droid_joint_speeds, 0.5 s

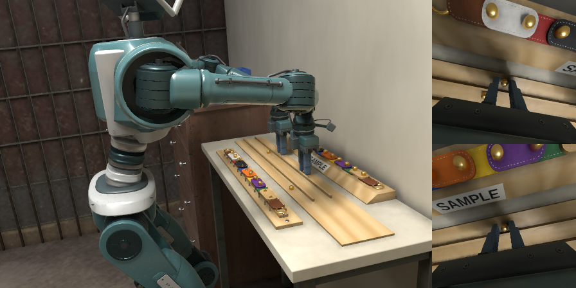R joints 82 3 -106 68 -92 72 66, 495 21 820, 1 -1 -100, 0 -100 1, 22. L joints 81 42 -103 86 -95 70 46, 502 229 820, 1 -2 -100, 0 -100 2, 22. Torso joints 394. Base. Camera -9 -1038 1283, 20 94 -29, 97 -23 -9

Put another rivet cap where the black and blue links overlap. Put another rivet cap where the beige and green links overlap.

[0.01, 0.00, 0.00, 0.01, 0.00, 0.01, 0.00, 1.00, 0.01, 0.00, 0.00, 0.01, 0.00, 0.01, 0.00, 1.00, 0.000, 0.000, 0.000, 0.000]
